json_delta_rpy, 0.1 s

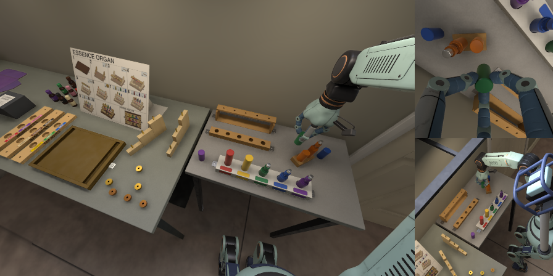R 445 -68 145, 0 -1 -100, -6 100 -1, 20, tips 0 -18 146, 16 9 146, -16 9 146. Base. Camera 49 222 594, 58 10 -81, 16 -99 0

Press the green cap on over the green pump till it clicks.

{"arm": {"position": {"x": -16.4, "y": 16.7, "z": 5.1}, "grip": 0.13}}
